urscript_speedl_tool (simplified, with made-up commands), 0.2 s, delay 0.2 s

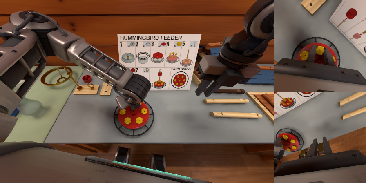R 228 250 195, 0 100 -1, 98 0 -17, 19. L -43 381 234, -21 91 35, 86 0 51, 27. Base. Head 10 52. Camera 446, 0 78 62, 100 0 0

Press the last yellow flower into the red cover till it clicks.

right: speedl(in_tool([0.000, 0.000, 0.000, 0.00, 0.00, 0.00]), a=5)
right: rq_move(211)
left: speedl(in_tool([0.000, 0.000, 0.000, 0.00, 0.00, 0.00]), a=5)
left: rq_move(165)
set_base([0.000, 0.000, 0.00])
set_head([0.00, 0.00])
